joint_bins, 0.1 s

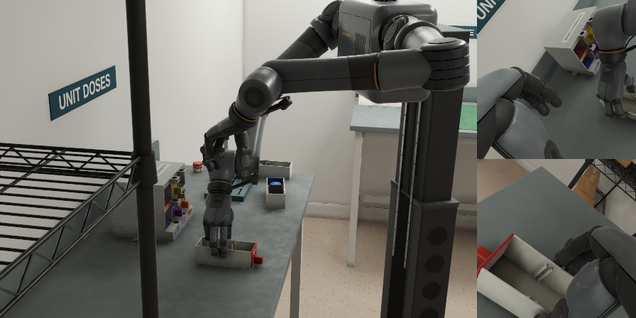R joints 49 14 -83 69 54 -30 5, 506 135 43, -4 3 -100, 40 92 1, 52, tips 18 11 124, 27 79 124, 6 79 124, -14 43 56. L joints 26 89 -33 117 101 -48 -26, 522 290 310, 1 1 -100, -58 81 1, 72, tips 17 -2 124, 28 -91 125, 6 -91 124, -13 -40 66. Torso joints 884. Base. Camera 764 1594 771, -19 -93 -31, -98 20 0

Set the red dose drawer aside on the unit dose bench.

128 128 128 128 127 128 129 100 128 118 130 128 133 129 128 132 129 128 128 128 128 128 128 128 128 128 128 192 128 128 128 128 128 128 128 128 128 128 128 128 128 128 128 128
